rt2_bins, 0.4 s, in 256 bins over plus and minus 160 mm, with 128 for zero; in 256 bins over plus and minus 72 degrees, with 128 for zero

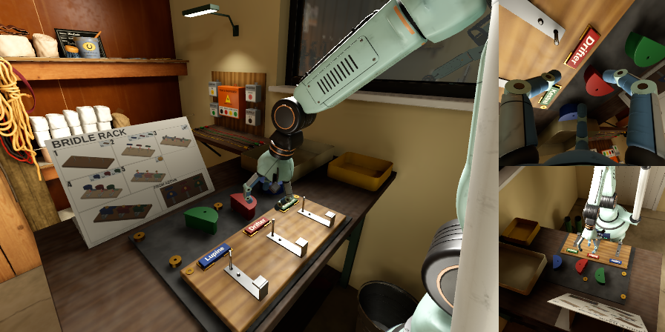R 378 66 111, 30 4 -95, 90 32 30, 72, tips 0 -44 147, 38 22 146, -38 22 146. Base. Camera -48 410 446, 75 -52 -41, -56 -83 0

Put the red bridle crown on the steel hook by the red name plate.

0 159 127 124 142 143 56 126 128 128 128 128 128 128 128 128 128 128 128 128
